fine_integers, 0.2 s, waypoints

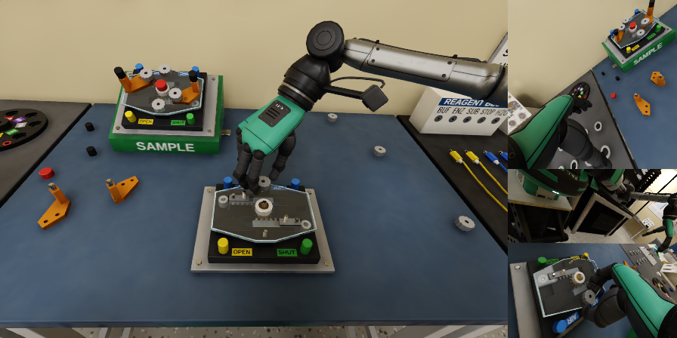R 456 -137 72, -1 3 -100, -39 92 3, 30, tips 15 24 124, 24 69 125, 7 69 126, -10 40 66, -21 39 60. L 496 346 154, 0 0 -100, -99 17 0, 96, tips 15 12 123, 21 -106 124, 4 -106 125, -13 -107 122, -28 -104 102. Base. Head -16 32. Camera 175 -24 379, 69 -23 -69, -26 -96 6
45556,-13657,7162,-6312,30772,431,2965,1477,2423,12399,2377,6910,12528,665,6865,12555,-992,4025,6597,-2147,3908,5961,49599,34562,15424,-20262,23980,-18,9600,1503,1211,12304,2110,-10567,12423,390,-10639,12545,-1254,-10691,12154,-2813,-10438,10222,0,0,0,-2728,5574

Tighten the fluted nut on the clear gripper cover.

45564,-13655,7140,-5907,30899,477,2087,1482,2843,12398,2377,6425,12526,666,6423,12554,-997,4023,6603,-2132,3906,5944,49642,34590,15375,-20267,23985,-12,9600,1504,1198,12309,2111,-10565,12424,388,-10628,12545,-1255,-10691,12154,-2814,-10436,10223,9,3,0,-2755,5563
